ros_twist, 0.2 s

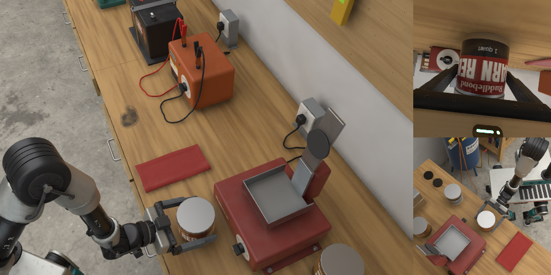R 370 443 71, 66 67 -35, -71 70 0, 128. Camera 538 22 1064, -21 57 -79, 94 35 0

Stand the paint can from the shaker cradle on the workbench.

twist: {linear: {x: -0.003, y: -0.004, z: 0.011}, angular: {x: -0.02, y: 0.02, z: -0.02}}
gripper: {position: 0.128}
